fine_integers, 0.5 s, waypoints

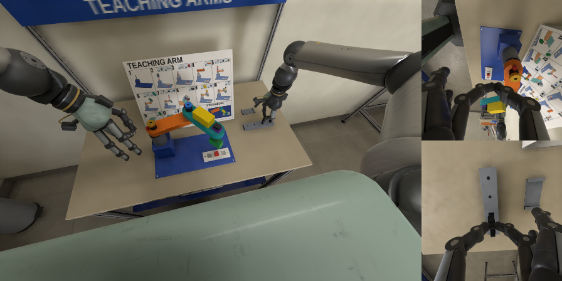R 538 -398 902, 0 0 -100, 100 -1 0, 7, tips 0 -13 145, 23 78 145, 0 11 146, -23 77 145. L 423 165 1112, 0 -41 -91, 100 1 0, 0, tips 0 11 141, 23 -81 144, 0 0 142, -23 -81 144. Base. Camera 120 -15 1491, 49 -11 -86, -22 -98 0
53784,-39847,90220,-22262,-22131,30,663,0,-1283,14455,2303,7757,14500,0,1150,14612,-2303,7714,14482,42339,16524,111186,19814,19952,-4228,0,0,1137,14103,2303,-8052,14387,0,6,14195,-2303,-8065,14403,0,0,0

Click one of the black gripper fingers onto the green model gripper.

53782,-39842,90227,-22275,-22110,36,0,0,-297,14040,2303,7767,14492,0,-534,13826,-2303,7724,14473,42339,16529,111184,19814,19952,-4230,508,0,1596,14298,2303,-8308,14279,0,-413,14455,-2303,-8325,14248,-2,3,2
